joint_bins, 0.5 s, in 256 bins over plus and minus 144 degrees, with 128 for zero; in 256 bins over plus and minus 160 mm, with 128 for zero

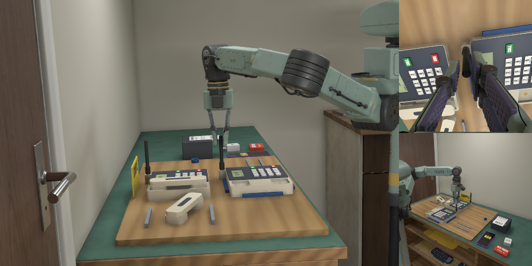R joints -48 111 78 109 66 94 34, 662 -82 141, 0 0 -100, -99 14 0, 17. Torso joints 596. Base. Camera 745 1412 436, -1 -98 -18, -100 2 -5

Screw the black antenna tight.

128 127 128 128 128 128 72 35 130 128 128 128
